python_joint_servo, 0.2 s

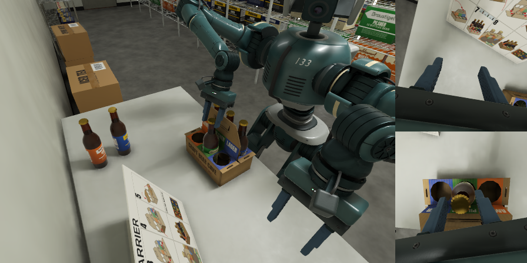R joints 121 25 -110 123 -88 66 80, 386 -39 1027, 29 9 -95, 27 -96 -1, 46. L joints 125 66 -109 94 -85 86 33, 506 392 1121, 31 1 -95, 11 -99 2, 61. Torso joints 402. Base. Camera 743 464 1507, -39 -65 -65, -86 51 1
right.servo_j([2.105, 0.439, -1.928, 2.142, -1.530, 1.149, 1.400])
right.gripper.move(0.046)
left.servo_j([2.178, 1.155, -1.909, 1.643, -1.475, 1.495, 0.575])
left.gripper.move(0.061)
torso.move(0.402)
base.move(0.000, 0.000, 0.000)

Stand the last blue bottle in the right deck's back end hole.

right.servo_j([2.165, 0.490, -1.903, 2.084, -1.424, 1.193, 1.286])
right.gripper.move(0.049)
left.servo_j([2.177, 1.153, -1.909, 1.642, -1.475, 1.495, 0.575])
